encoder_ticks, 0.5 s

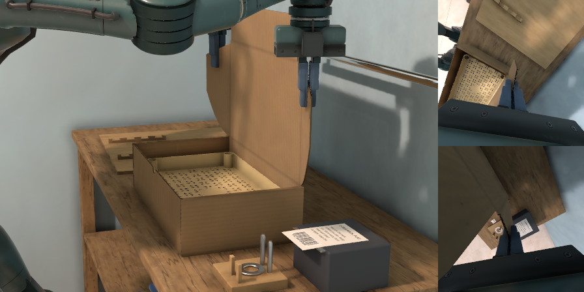R joints 81 25 -66 60 72 -102 -46, 600 -207 274, 1 0 -100, 98 -22 1, 3. L joints 92 41 -89 74 90 -92 -34, 561 268 273, 1 0 -100, 92 39 1, 3. Torso joints 402. Base. Camera 185 -1273 493, 23 94 -26, 97 -24 0
2973,2330,1291,2726,2872,884,1524,3,3094,2512,1038,2893,3077,999,1663,3,402,0,0,2048

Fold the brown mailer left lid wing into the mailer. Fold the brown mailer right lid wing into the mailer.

2935,2357,1326,2859,2873,850,2087,4,3106,2528,1024,2995,3093,1002,2217,4,401,0,0,2048
